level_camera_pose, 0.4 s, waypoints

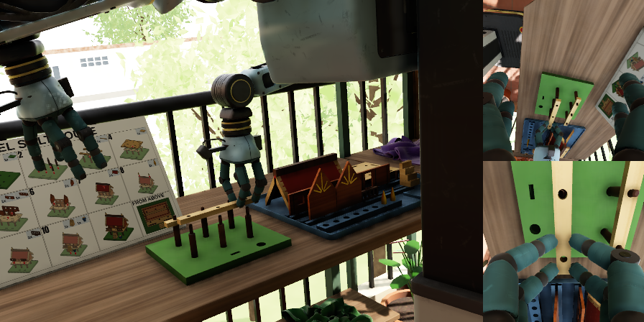R -26 294 926, 0 100 0, -54 0 84, 10, tips 18 -13 130, 19 13 130, -19 13 130, -19 -13 130. L -289 141 717, 14 98 16, -73 0 68, 112, tips 19 66 131, 19 -66 131, -19 -66 131, -19 66 131. Base. Camera 398, -2 23 97, 99 11 0
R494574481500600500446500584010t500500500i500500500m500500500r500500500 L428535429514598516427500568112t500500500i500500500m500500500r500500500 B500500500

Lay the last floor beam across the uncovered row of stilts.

R494575481499600500447500585000t500514494i500478489m500479490r500520490 L428535429514598516427500568111r500501500
